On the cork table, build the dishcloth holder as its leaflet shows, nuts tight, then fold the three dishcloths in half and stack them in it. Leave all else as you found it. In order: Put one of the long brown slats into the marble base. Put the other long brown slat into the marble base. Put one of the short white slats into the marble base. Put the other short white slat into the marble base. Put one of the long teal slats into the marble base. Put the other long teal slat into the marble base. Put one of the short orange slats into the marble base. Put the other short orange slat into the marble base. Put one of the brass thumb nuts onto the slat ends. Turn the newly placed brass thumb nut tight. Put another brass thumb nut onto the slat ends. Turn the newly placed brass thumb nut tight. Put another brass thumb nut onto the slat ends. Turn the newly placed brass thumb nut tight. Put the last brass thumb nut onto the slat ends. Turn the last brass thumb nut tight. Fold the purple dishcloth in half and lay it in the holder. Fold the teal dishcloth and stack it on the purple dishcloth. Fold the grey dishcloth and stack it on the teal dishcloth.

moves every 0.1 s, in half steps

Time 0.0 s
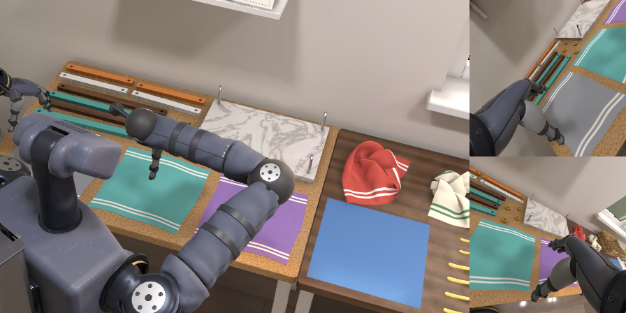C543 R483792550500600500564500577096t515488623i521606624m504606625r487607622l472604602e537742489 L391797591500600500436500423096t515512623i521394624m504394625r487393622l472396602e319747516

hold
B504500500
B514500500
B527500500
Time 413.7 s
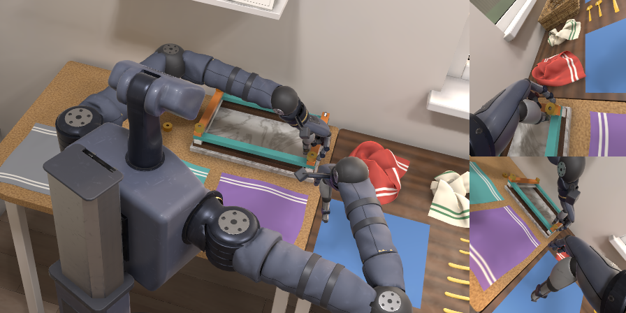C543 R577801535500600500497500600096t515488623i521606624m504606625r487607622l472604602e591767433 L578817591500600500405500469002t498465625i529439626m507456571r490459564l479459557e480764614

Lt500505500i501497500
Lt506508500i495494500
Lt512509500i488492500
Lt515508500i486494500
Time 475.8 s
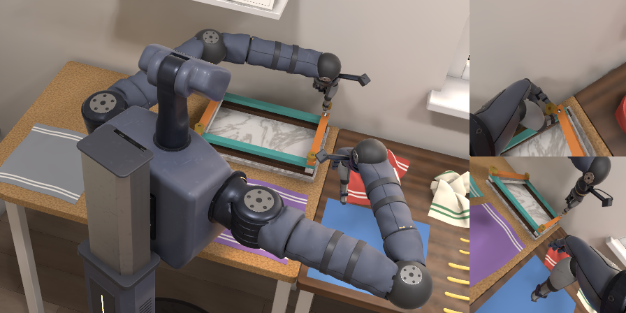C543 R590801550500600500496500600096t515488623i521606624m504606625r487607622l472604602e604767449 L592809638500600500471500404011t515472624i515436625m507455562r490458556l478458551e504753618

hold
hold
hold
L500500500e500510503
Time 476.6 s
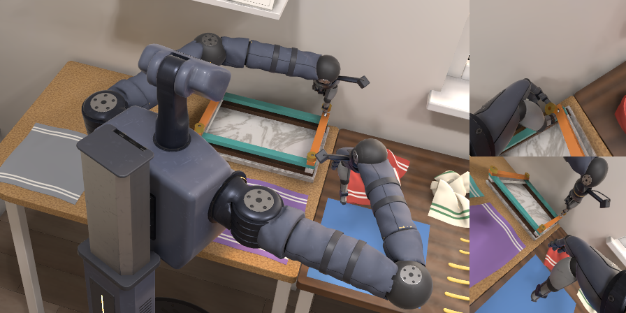C543 R590801550500600500496500600096t515488623i521606624m504606625r487607622l472604602e604767449 L592811638500600500471500404011t515472624i515436625m507455562r490458556l478458551e504757619

L500508500
L500508500
L500508500
L500510500
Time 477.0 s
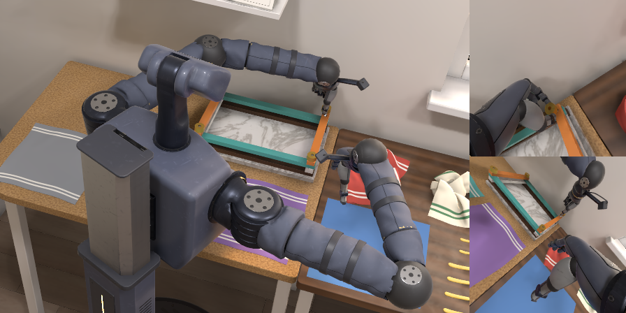C543 R590801550500600500496500600096t515488623i521606624m504606625r487607622l472604602e604767449 L592813638500600500471500404011t515472624i515436625m507455562r490458556l478458551e504759619

L500510497
L498508499
L500506500
L500504500e502512501
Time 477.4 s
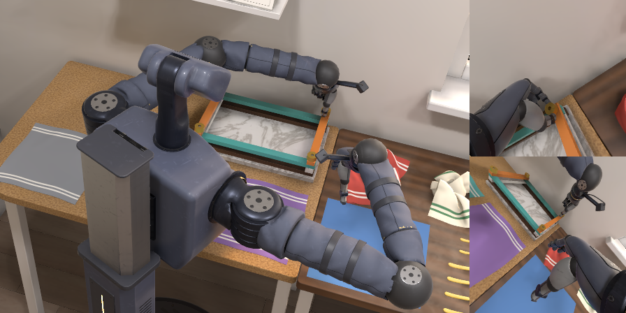C543 R590801550500600500496500600096t515488623i521606624m504606625r487607622l472604602e604767449 L592815638500600500471500404011t515472624i515436625m507455562r490458556l478458551e504760619

L500504500e500518503
L499504502e498512503
L500504500e500504500
L500502500e500502500
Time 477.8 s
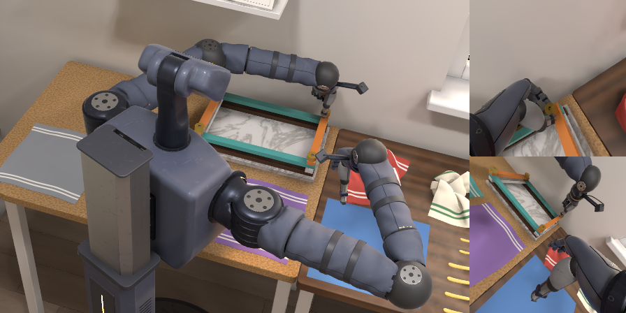C543 R590801550500600500496500600096t515488623i521606624m504606625r487607622l472604602e604767449 L592816638500600500471500404011t515472624i515436625m507455562r490458556l478458551e504762620

hold
L500500500
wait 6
L498502499
hold
hold
Lm500500501r500500501
Lt500499499i500501499m500500502l500500501
Lt500505500i500495500m500500503r500501502l500501502
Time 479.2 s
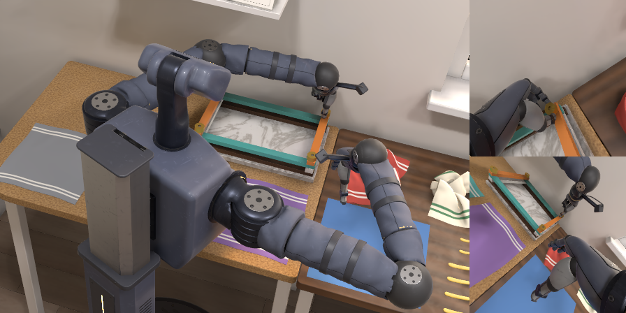C543 R590801550500600500496500600096t515488623i521606624m504606625r487607622l472604602e604767449 L592816638500600500471500404011t515472624i515435625m507455563r490458557l478458551e504763620

Lr500501502
Lm500500502r500501502l501501502
Lm500500502r500500502l501500502
Lr500500502
Lt500497500i500504500m500500502
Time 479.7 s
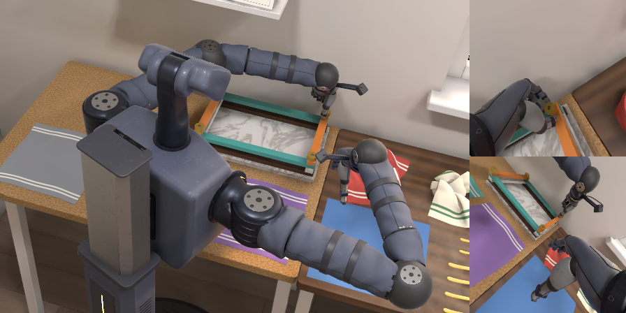C543 R590801550500600500496500600096t515488623i521606624m504606625r487607622l472604602e604767449 L592816638500600500471500404018t515476624i515431625m507455567r490459560l478459554e504763620

Lt501489498i501511498r500500501l500500501
Lt501482496i502518496r500500501
Lt498483496i503518495
Li503517495m500500501
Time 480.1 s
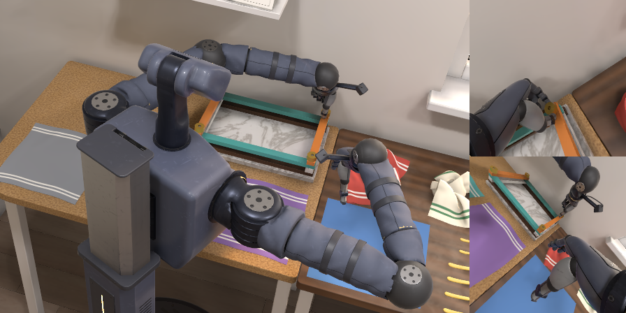C543 R590801550500600500496500600096t515488623i521606624m504606625r487607622l472604602e604767449 L592816638500600500471500404011t515471623i515436625m507455568r490459561l478459555e504763620

Lt497484496
L499500502t498483496i504517495l500500501
L499500502t498482495i504518494r500500501
Lt499481496i504518495
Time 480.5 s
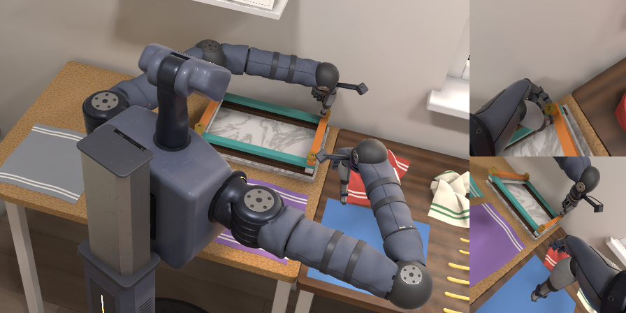C543 R590801550500600500496500600096t515488623i521606624m504606625r487607622l472604602e604767449 L592816638500600500471500404009t510470624i520436625m507455569r490459561l478459556e504763620

Lt500481496i502518494
Lt502480496i501519494
Lt503481496
Lt496497500i503504500
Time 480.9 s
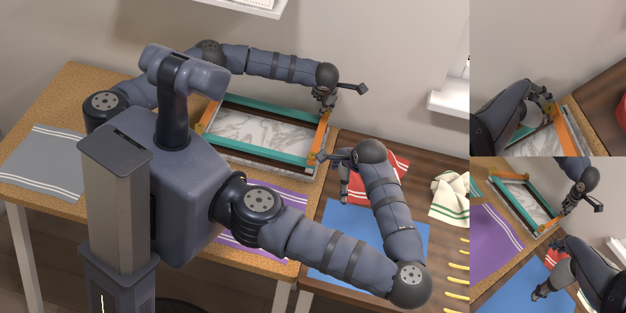C543 R590801550500600500496500600096t515488623i521606624m504606625r487607622l472604602e604767449 L592816638500600500471500404003t503466624i527440625m507455569r490459562l478459556e504763620

Lt496500500i503501500
Lt495502500i504499500
Lt498504500i502498499m500500501
Lt504507500i496494499
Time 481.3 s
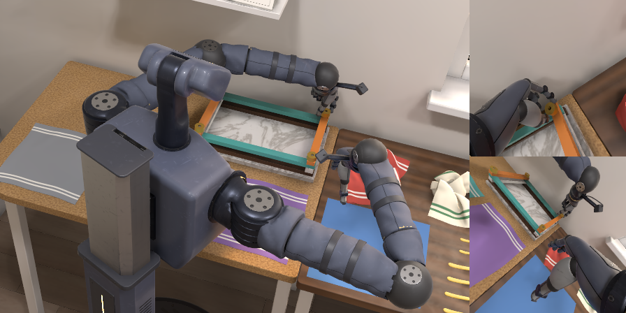C543 R590801550500600500496500600096t515488623i521606624m504606625r487607622l472604602e604767449 L592816638500600500471500404005t498467624i531440625m507455569r490459562l478459556e504763620

Lt511508500i490492500
Lt515507500i486493500
Lt512503500i489498500
Lt507495499i494506499
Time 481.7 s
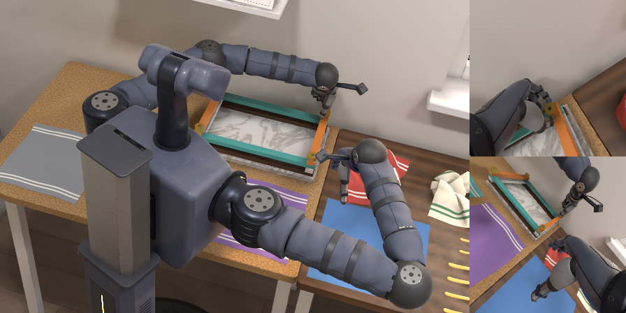C543 R590801550500600500496500600096t515488623i521606624m504606625r487607622l472604602e604767449 L592816638500600500471500404016t512475624i518432625m507455570r490459562l478459556e504763620

Lt503486497i499515497
Lt502482496i501518496
Lt498483496i502517496
Li503516495
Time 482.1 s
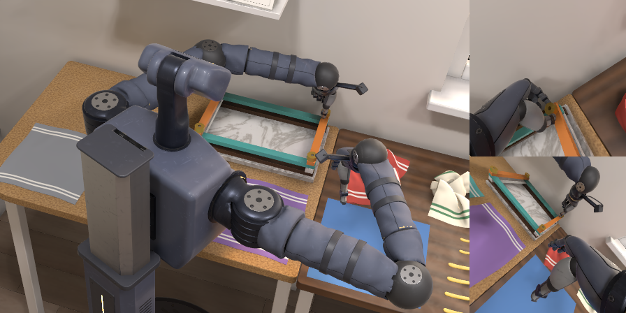C543 R590801550500600500496500600096t515488623i521606624m504606625r487607622l472604602e604767449 L592816638500600500471500404011t514472624i515436625m507455570r490459562l478459556e504763620

Lt498483495i504517494
Lt498482495i504517494
Lt498481495i504517494
Lt499480496i503518494
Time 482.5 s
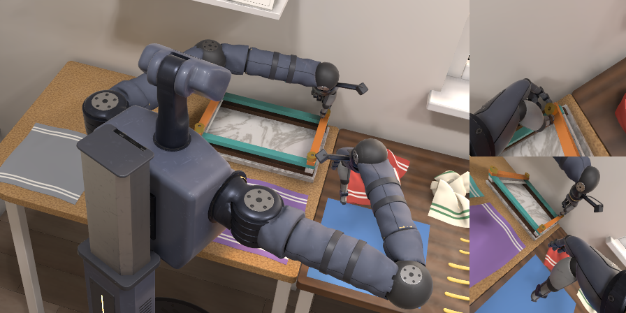C543 R590801550500600500496500600096t515488623i521606624m504606625r487607622l472604602e604767449 L592816638500600500471500404009t509470624i520437625m507455570r490459562l478459556e504763620

Lt500480496i502518494
Lt502480496i500519494
hold
Lt496499500i503503500
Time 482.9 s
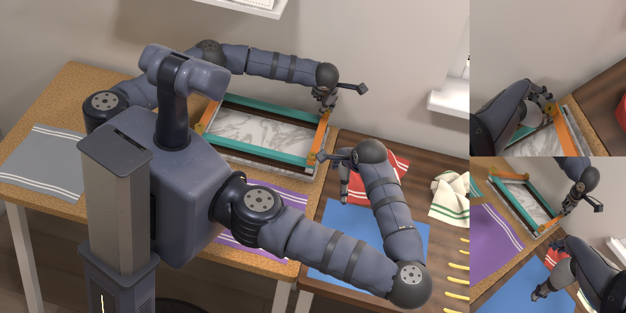C543 R590801550500600500496500600096t515488623i521606624m504606625r487607622l472604602e604767449 L592816638500600500471500404002t502465624i528440625m507455570r490459562l478459556e504763620

Lt495502500i504499500
Lt496503500
Lt501506500i499496499
Lt508508500i492493499
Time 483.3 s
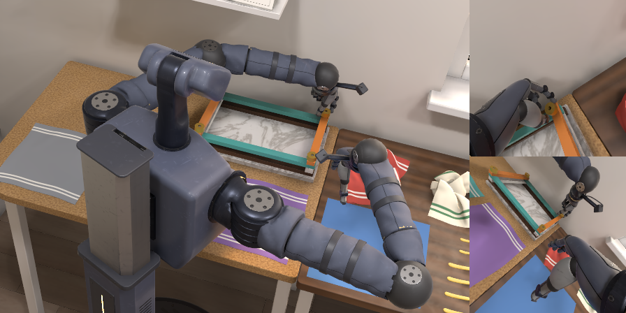C543 R590801550500600500496500600096t515488623i521606624m504606625r487607622l472604602e604767449 L592816638500600500471500404006t498468624i531439625m507455570r490459562l478459556e504763620

Lt514508500i487492500
Lt514506500i487494500
Lt509498500i492502500
Lt504489498i497512498
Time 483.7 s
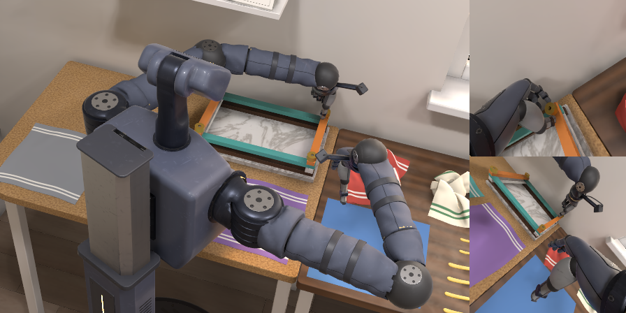C543 R590801550500600500496500600096t515488623i521606624m504606625r487607622l472604602e604767449 L592816638500600500471500404017t514475624i517432625m507455570r490459562l478459556e504763620

Lt503482496i501518496
Lt498483496i502518496
Li503517495
Lt498483496
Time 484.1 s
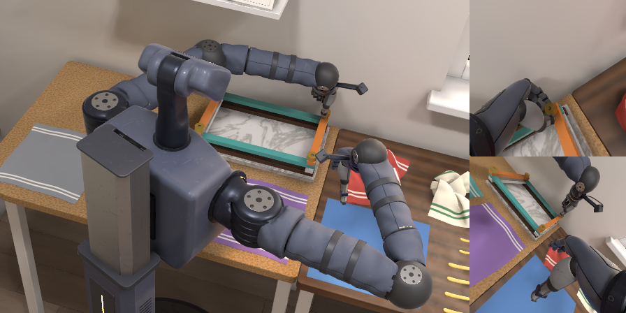C543 R590801550500600500496500600096t515488623i521606624m504606625r487607622l472604602e604767449 L592816638500600500471500404011t513471624i516436626m507455570r490459562l478459556e504763620

Lt498482495i503517494
Lt499481495i504518494
Lt499481495
Lt500480496i503519494
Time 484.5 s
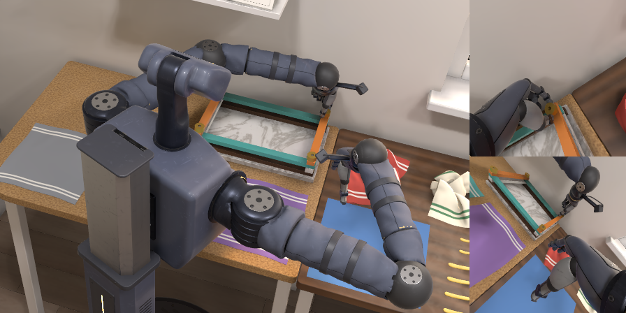C543 R590801550500600500496500600096t515488623i521606624m504606625r487607622l472604602e604767449 L592816638500600500471500404009t508470624i522437626m507455570r490459562l478459556e504763620

Lt501480496i500519494
Lt503480497i498519494
Lt496497500i502504500
Lt495501500i503501499
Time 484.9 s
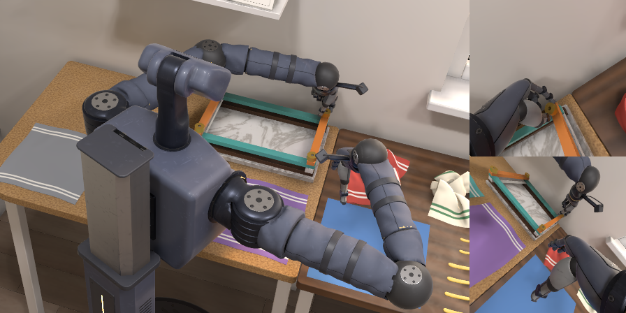C543 R590801550500600500496500600096t515488623i521606624m504606625r487607622l472604602e604767449 L592816638500600500471500404003t502466624i528439626m507455570r490459562l478459556e504763620

Lt495502500i504500499
Lt499504500i501498499
Lt505507500i495494500
Lt512508500i488492500
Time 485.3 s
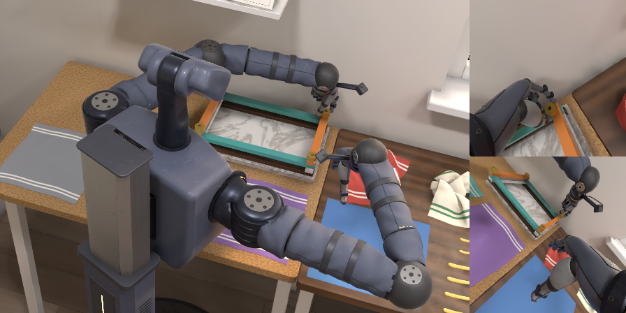C543 R590801550500600500496500600096t515488623i521606624m504606625r487607622l472604602e604767449 L592816638500600500471500404008t499469624i530437625m507455570r490459562l478459556e504763620

L500500500t515507500i486494500
Lt512502499i490499499
Lt507493498i496508498
Lt503484497i500516497
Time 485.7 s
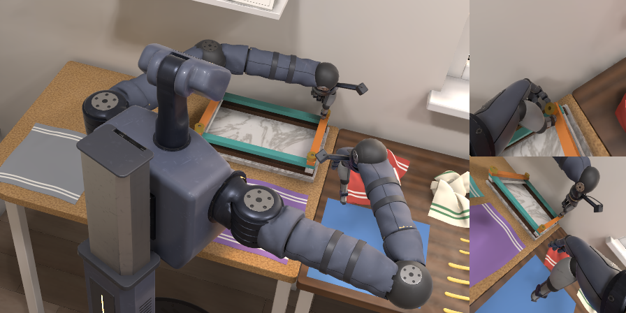C543 R590801550500600500496500600096t515488623i521606624m504606625r487607622l472604602e604767449 L592817638500600500471500404014t515474623i516434624m507455570r490459562l478459556e504763620

Lt502482496i502518496
Lt498483496
Li503517495
Lt497483495i503517494
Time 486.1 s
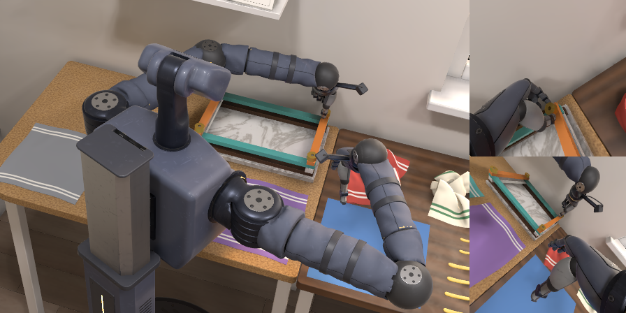C543 R590801550500600500496500600096t515488623i521606624m504606625r487607622l472604602e604767449 L592816638500600500471500404011t513471624i516436625m507455570r490459562l478459556e504763620

Lt498482495i504518494
Lt498481495i504518494
Lt499480496i504518495
Lt500480496i501519494
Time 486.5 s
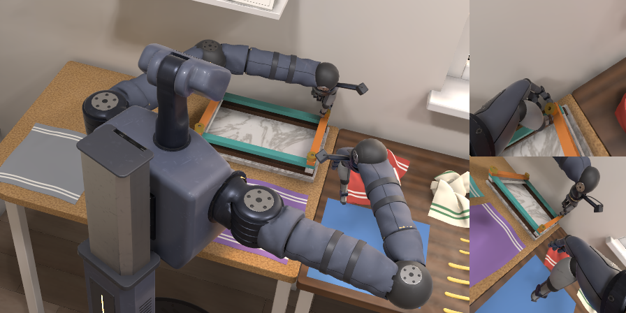C543 R590801550500600500496500600096t515488623i521606624m504606625r487607622l472604602e604767449 L592816638500600500471500404008t507469624i523437625m507455570r490459562l478459556e504763620

Lt502480496i499519494
Li497519494
Lt495498500i504503500
Lt494501500i505500499
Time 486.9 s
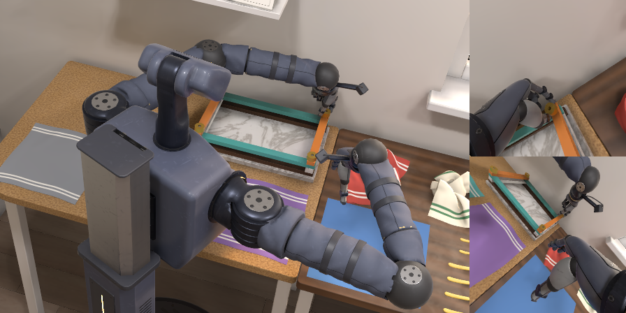C543 R590801550500600500496500600096t515488623i521606624m504606625r487607622l472604602e604767449 L592816638500600500471500404003t502466624i528440626m507455570r490459562l478459556e504763620

Lt496503500i503498499
Lt502506500i497495499
Lt510508500i491493500
Lt514508500i486493500
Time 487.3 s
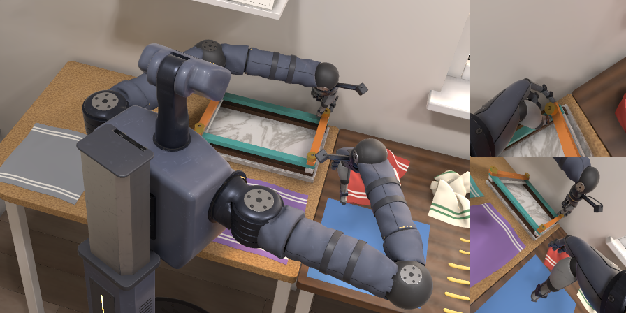C543 R590801550500600500496500600096t515488623i521606624m504606625r487607622l472604602e604767449 L592817638500600500471500404010t502471624i527435625m507455570r490459562l478459556e504763620

Lt513504500i488497500
Lt508497499i493504499
Lt504487498i498513498
Lt503482496i502518496
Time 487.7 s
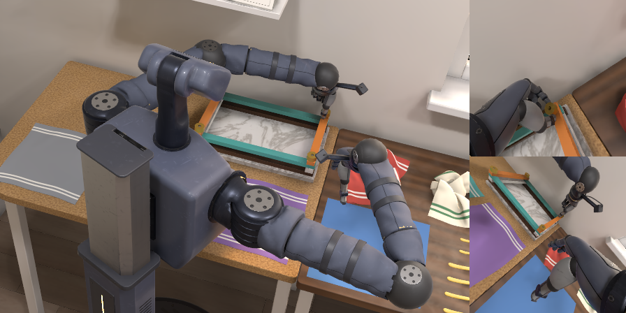C543 R590801550500600500496500600096t515488623i521606624m504606625r487607622l472604602e604767449 L592817638500600500471500404012t514472624i515435625m507455570r490459562l478459556e504763620

Lt499483496i503517496
Li503517495
Lt498483495i503517494
Lt498482495i503518494
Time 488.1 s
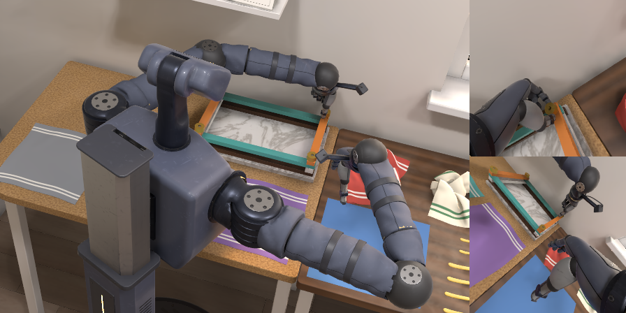C543 R590801550500600500496500600096t515488623i521606624m504606625r487607622l472604602e604767449 L592816638500600500471500404011t512471624i517436625m507455570r490459562l478459556e504763620

Lt498481495i504518494
Lt499480496
Lt500480496i502519494
Lt502480496
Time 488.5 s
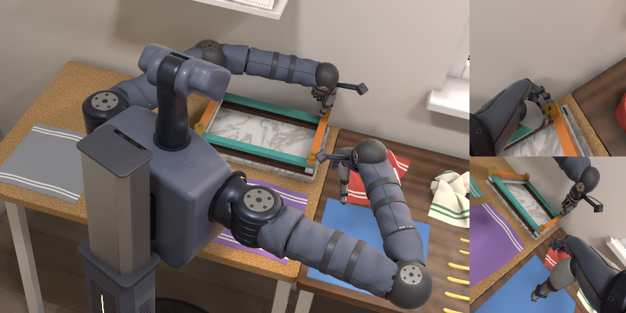C543 R590801550500600500496500600096t515488623i521606624m504606625r487607622l472604602e604767449 L592816638500600500471500404007t506469624i523437626m507455570r490459562l478459556e504763620

Li499519494
Lt496497500i504504500
Lt494500500i505501500
Lt495502500i504500499
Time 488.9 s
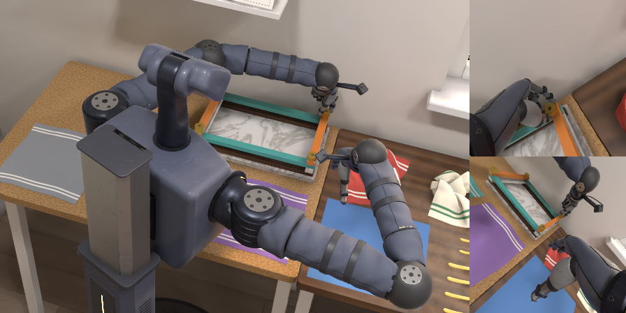C543 R590801550500600500496500600096t515488623i521606624m504606625r487607622l472604602e604767449 L592816638500600500471500404003t500466624i530439626m507455570r490459562l478459556e504763620

Lt500505500i500497499
Lt507508500i494494500
Lt513508500i488492500
Lt514506500i486494500
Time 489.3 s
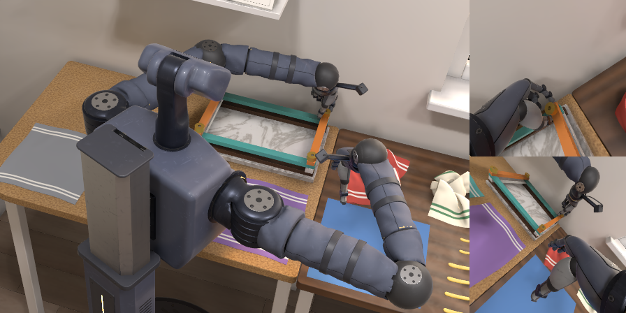C543 R590801550500600500496500600096t515488623i521606624m504606625r487607622l472604602e604767449 L592817638500600500471500404013t505473624i525434625m507455570r490459562l478459556e504763620

Lt510500499i490501499
Lt505491498i496510498
Lt503483496i501517496
Lt498483496i502518496
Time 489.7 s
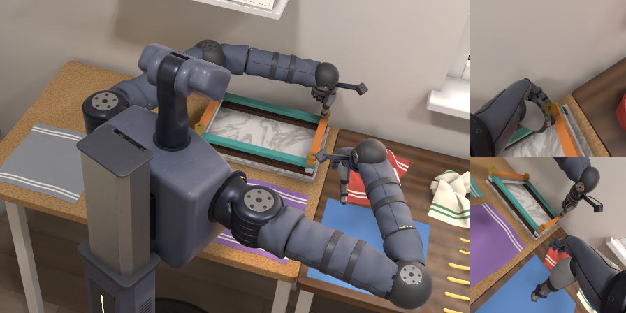C543 R590801550500600500496500600096t515488623i521606624m504606625r487607622l472604602e604767449 L592817638500600500471500404011t514472623i516436625m507455570r490459562l478459556e504763620

Li503517495
Lt498483496
Li504517494
Lt498482495i504517494
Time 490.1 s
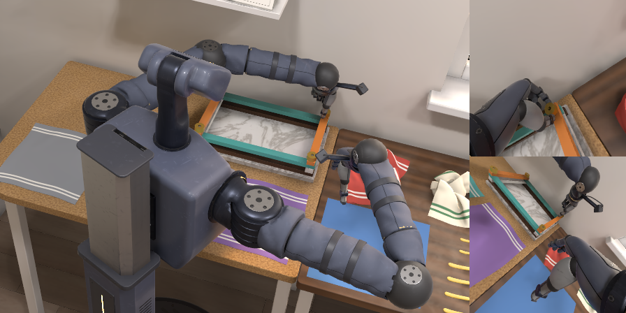C543 R590801550500600500496500600096t515488623i521606624m504606625r487607622l472604602e604767449 L592816638500600500471500404010t511471624i518436625m507455570r490459562l478459556e504763620

Lt499481495i504518494
Lt499480496
Lt501480496i501519494
Lt503480497
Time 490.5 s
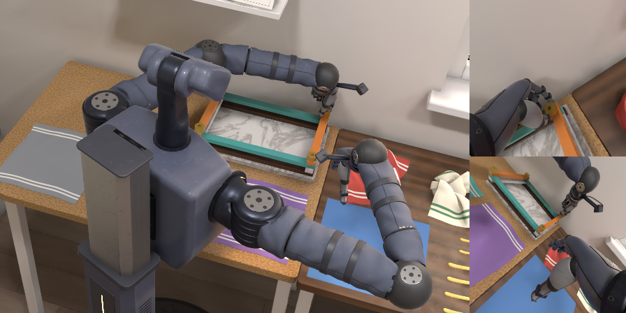C543 R590801550500600500496500600096t515488623i521606624m504606625r487607622l472604602e604767449 L592816638500600500471500404005t504467624i526438625m507455570r490459562l478459556e504763620

Lt496497500i504505500
Lt495500500i503502500
Lt495502500i504500500
Lt498503500i501498499
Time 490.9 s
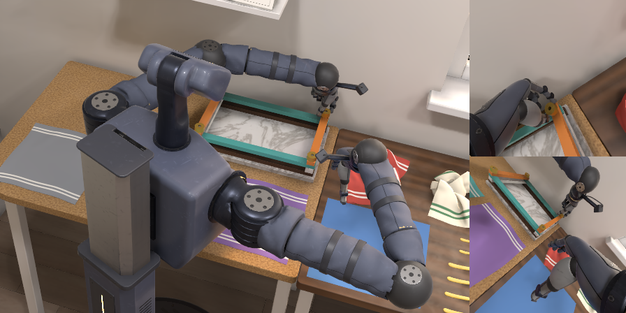C543 R590801550500600500496500600096t515488623i521606624m504606625r487607622l472604602e604767449 L592817638500600500471500404004t498467624i531440626m507455570r490459562l478459556e504763620

Lt504506500i496494500
Lt511508500i490492500
L500500500t514507500i486493500
Lt512503499i489498499
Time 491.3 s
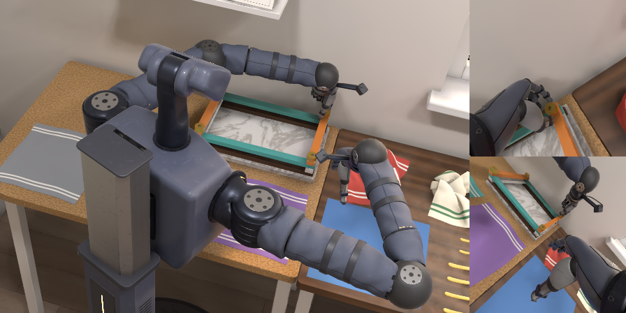C543 R590801550500600500496500600096t515488623i521606624m504606625r487607622l472604602e604767449 L592817638500600500471500404016t510475624i519432625m507455570r490459562l478459556e504763620

Lt507495498i494506498
Lt504486497i499515497
Lt502482496i501518496
Lt498483496i502517496
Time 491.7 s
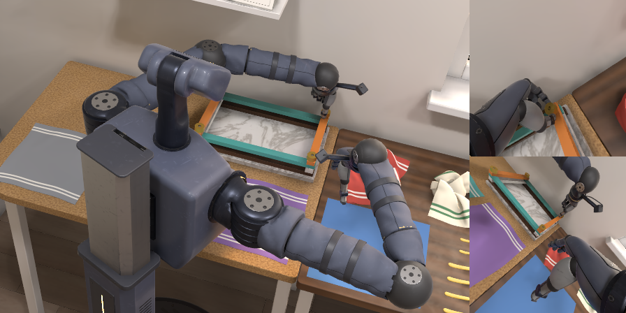C543 R590801550500600500496500600096t515488623i521606624m504606625r487607622l472604602e604767449 L592817638500600500471500404011t514472624i515436625m507455570r490459562l478459556e504763620

Li503517495
Lt498483496i504517495
Lt498482495i505518494
Lt498481495
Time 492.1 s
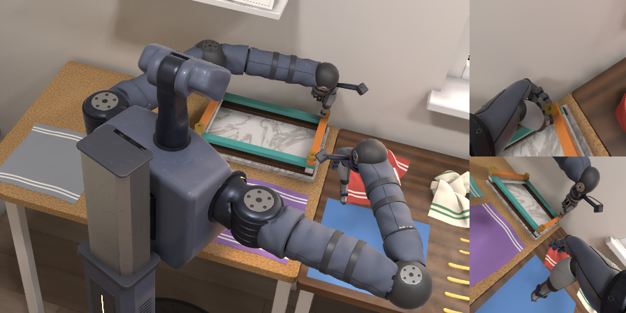C543 R590801550500600500496500600096t515488623i521606624m504606625r487607622l472604602e604767449 L592816638500600500471500404010t510470624i519436626m507455570r490459562l478459556e504763620

Lt499480496i503519494
Li502519494
Lt502480496
Lt504481496i498519494
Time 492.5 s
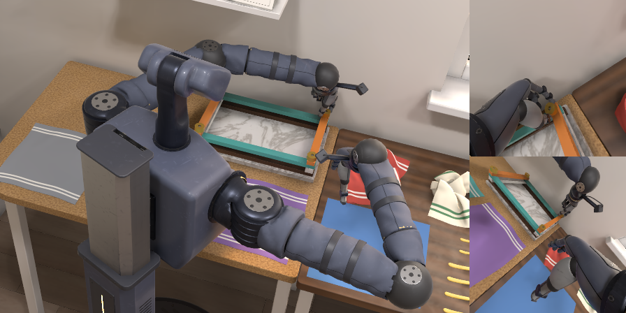C543 R590801550500600500496500600096t515488623i521606624m504606625r487607622l472604602e604767449 L592816638500600500471500404003t503466624i528440625m507455570r490459562l478459556e504763620

Lt496499500i502502500
Lt495502500i503500500
Lt496503500i502498499
Lt501506500i498496499
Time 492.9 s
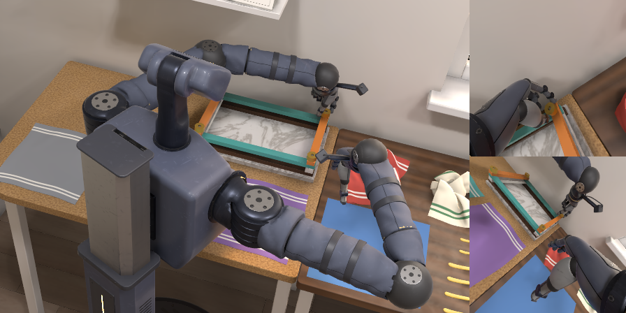C543 R590801550500600500496500600096t515488623i521606624m504606625r487607622l472604602e604767449 L592817638500600500471500404005t498467624i531439625m507455570r490459562l478459556e504763620

Lt508508500i492493500
Lt514508500i487492500
Lt514506500i487495500
Lt509498499i492502499
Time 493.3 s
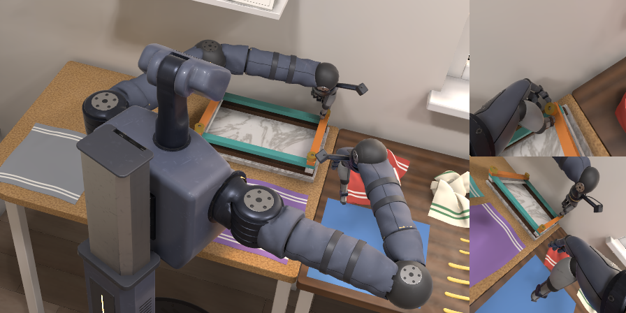C543 R590801550500600500496500600096t515488623i521606624m504606625r487607622l472604602e604767449 L592817638500600500471500404017t512475624i517431625m507455570r490459562l478459556e504763620

Lt505489498i498512498
Lt502482496i501518496
Lt498483496i502518496
Li503517495
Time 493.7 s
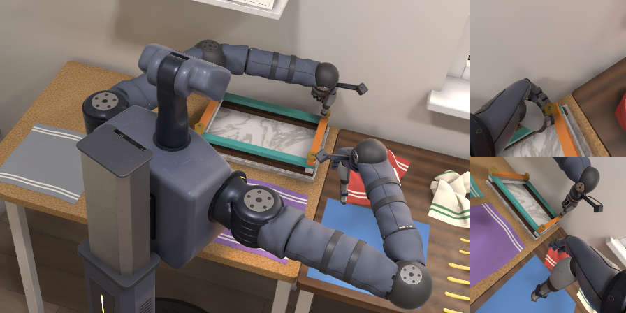C543 R590801550500600500496500600096t515488623i521606624m504606625r487607622l472604602e604767449 L592817638500600500471500404011t513472623i515435625m507455570r490459562l478459556e504763620

Lt498483496i504517495
Li504518494
Lt499481496i504518494
Lt499481496i503519494
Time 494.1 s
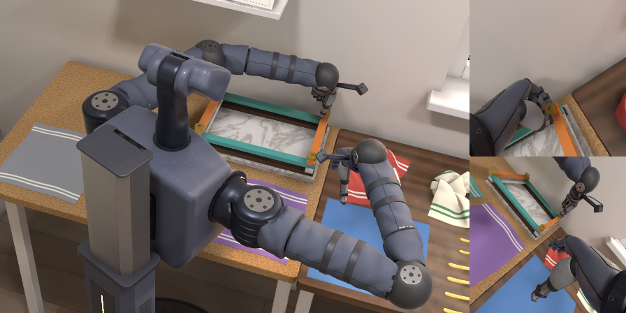C543 R590801550500600500496500600096t515488623i521606624m504606625r487607622l472604602e604767449 L592816638500600500471500404010t509470624i521436626m507455570r490459562l478459556e504763620

Lt499480496i502519494
Lt501480496i500519494
Lt503480496i498519494
Lt497497500i503504500
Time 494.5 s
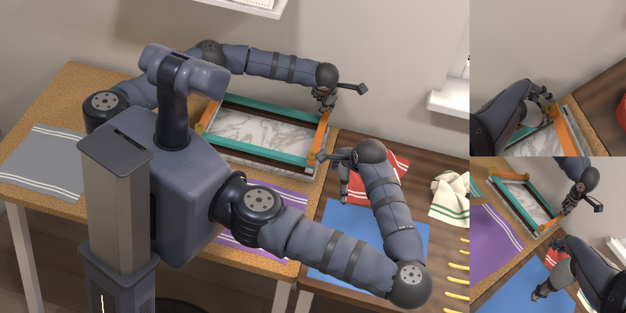C543 R590801550500600500496500600096t515488623i521606624m504606625r487607622l472604602e604767449 L592816638500600500471500404003t502465624i527439626m507455570r490459562l478459556e504763620

Lt496501500i504502499
Lt496502500i505500499
Lt499504500i501498499
Lt505507500i495494500
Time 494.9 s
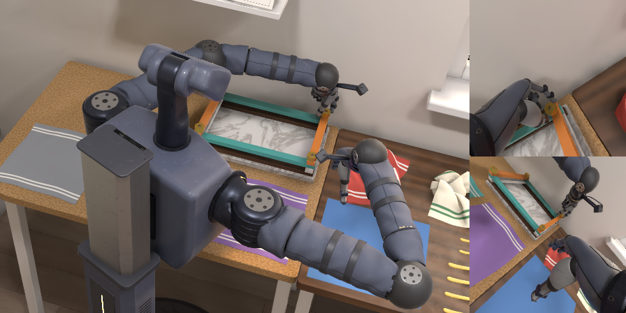C543 R590801550500600500496500600096t515488623i521606624m504606625r487607622l472604602e604767449 L592817638500600500471500404006t499468624i531438625m507455570r490459562l478459556e504763620

Lt512508500i488492500
Lt515507500i486494500
Lt511502500i489499500
Lt506493498i495508498
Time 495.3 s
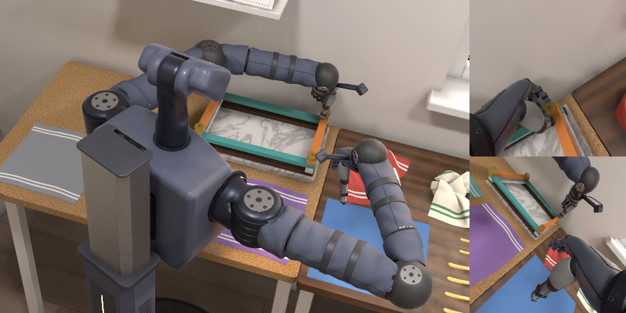C543 R590801550500600500496500600096t515488623i521606624m504606625r487607622l472604602e604767449 L592817638500600500471500404016t514475624i516432625m507455570r490459562l478459556e504763620

Lt503484497i500516497
Lt502482496i502518496
Lt498483496i503518496
Li504517494
